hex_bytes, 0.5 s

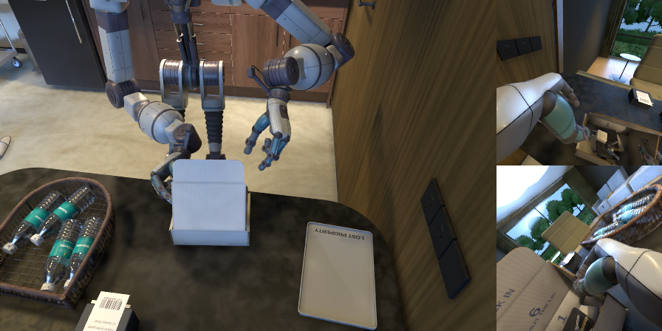R -223 800 682, 42 20 -88, -90 0 -43, 0, tips 22 48 153, 25 69 155, 9 56 79. L 22 659 714, -52 80 -31, -51 0 86, 35, tips 21 -20 153, 21 -96 154, 9 -55 93. Base. Camera 910, 0 70 72, 100 0 0

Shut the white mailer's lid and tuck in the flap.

800800800800800800FFF800800800800800800800800800B177F87F069C527A1EB5E800800800800800800800800800800800800
